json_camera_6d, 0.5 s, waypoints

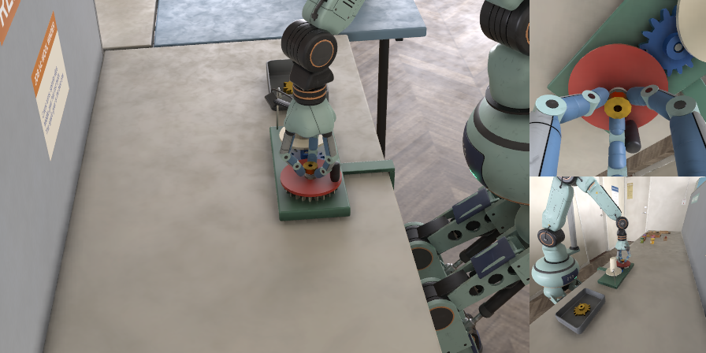R 86 -18 1640, 4 82 58, 94 -23 26, 22, tips 0 -19 146, 16 10 146, -17 9 146. Base. Camera 1004, -5 -81 -58
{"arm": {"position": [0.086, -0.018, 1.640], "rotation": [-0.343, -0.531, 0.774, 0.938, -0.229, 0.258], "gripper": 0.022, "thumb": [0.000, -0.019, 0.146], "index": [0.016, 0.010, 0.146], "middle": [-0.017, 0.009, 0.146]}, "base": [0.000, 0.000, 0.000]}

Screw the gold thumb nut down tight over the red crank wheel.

{"arm": {"position": [0.085, -0.019, 1.640], "rotation": [0.412, -0.538, 0.736, 0.910, 0.206, -0.360], "gripper": 0.007, "thumb": [0.000, -0.008, 0.141], "index": [0.003, 0.001, 0.138], "middle": [-0.003, 0.001, 0.139]}, "base": [0.000, 0.000, 0.000]}
